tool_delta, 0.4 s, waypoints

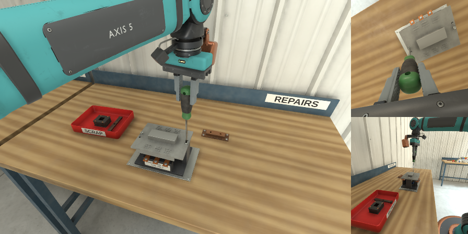R 25 250 430, 0 100 1, -86 0 51, 31. Base. Camera 515, -1 59 81, 100 2 0

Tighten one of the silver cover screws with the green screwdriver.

R498503502501501613469 B500500500
